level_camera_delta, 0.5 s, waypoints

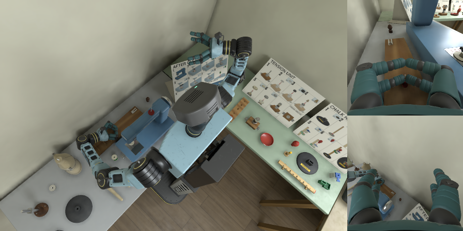R 167 715 628, -95 28 12, 9 -10 99, 112, tips 19 -66 131, 19 66 131, -19 66 131, -19 -66 131. L -206 1246 418, 77 34 54, 57 0 -82, 0, tips 19 7 109, 19 -6 109, -19 -7 109, -19 7 109. Base. Camera 1290, 11 92 38, 99 -12 0

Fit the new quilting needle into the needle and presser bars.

R500500500500500500500 L501485500t500499500i500501499m500501499r500499499 B500500500
